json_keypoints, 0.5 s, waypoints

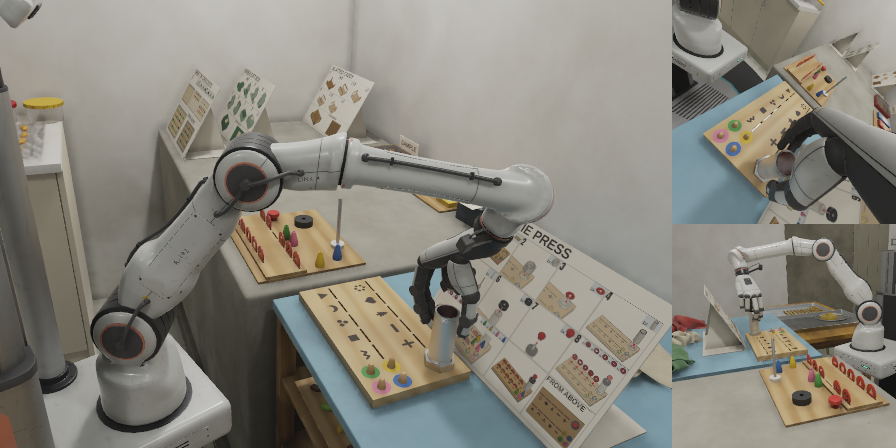R 507 -327 944, -1 -18 -98, 7 98 -18, 59, tips 22 26 177, 34 106 178, 9 107 178, -14 57 94, -31 55 85. Base. Camera -196 -792 1520, 60 67 -44, 76 -65 6
{"arm": {"points": [508.7, -306.1, 1061.8, 504.7, -366.0, 950.8, 510.3, -288.8, 936.8], "thumb": [21.7, 26.4, 176.6], "index": [33.5, 106.3, 177.8], "middle": [8.8, 106.5, 178.1], "ring": [-13.8, 56.7, 93.8], "little": [-30.6, 55.0, 84.7]}, "base": [0.0, 0.0, 0.000]}

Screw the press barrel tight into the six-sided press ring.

{"arm": {"points": [510.7, -306.3, 1061.8, 503.0, -358.0, 949.2, 512.1, -296.6, 938.1], "thumb": [20.9, 34.5, 176.7], "index": [33.5, 98.8, 177.8], "middle": [8.7, 97.1, 178.1], "ring": [-13.9, 57.2, 93.6], "little": [-30.0, 55.4, 84.3]}, "base": [0.2, -0.1, 0.000]}
